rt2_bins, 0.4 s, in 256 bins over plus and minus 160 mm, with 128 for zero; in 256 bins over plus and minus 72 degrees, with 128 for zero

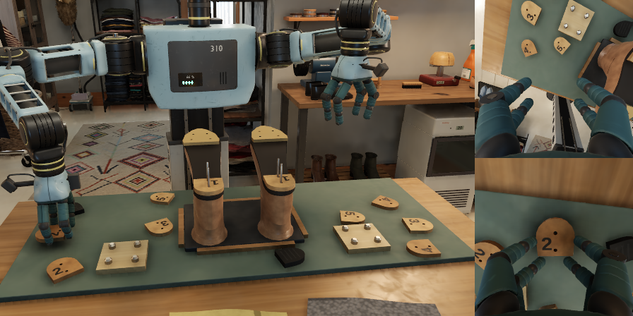R 476 -372 916, 0 0 -100, -100 -2 0, 52, tips 18 -32 131, 19 36 131, -19 23 129, -19 -21 129. L 471 274 1124, 0 0 -100, 28 -96 0, 66, tips 19 41 131, 19 -41 131, -19 -41 131, -19 41 131. Base. Camera 1301 -177 1383, -90 21 -37, 23 97 0

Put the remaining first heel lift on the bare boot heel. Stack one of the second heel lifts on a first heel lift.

0 128 128 136 128 128 128 171 128 128 128 128 128 128 128 128 128 128 128 128 127 128 128 128 128 128 105 128 128 128 128 128 128 128 128 128 128 128 128 128 128 128
